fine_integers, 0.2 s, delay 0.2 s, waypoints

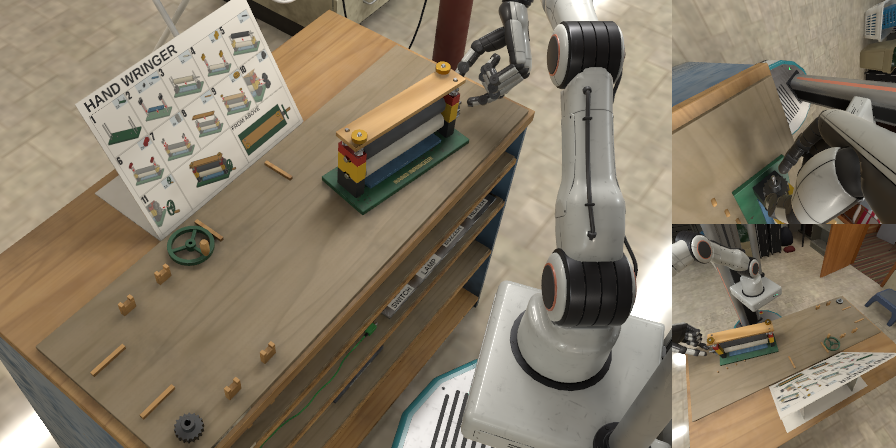R 351 -496 98, 62 47 -62, -78 36 -51, 18, tips 22 39 177, 22 94 178, 9 61 103, -14 58 89, -30 56 83. Camera 212 754 1172, 20 -59 -78, -94 -33 1
35061,-49626,9797,-14099,17465,-308,1758,2155,3887,17677,2183,9438,17793,867,6113,10296,-1436,5779,8910,-3048,5594,8328

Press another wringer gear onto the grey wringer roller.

34032,-51526,15073,-17151,16560,-1166,1706,2154,3905,17642,2154,9431,17797,853,6214,10531,-1432,5767,9330,-2988,5498,8459
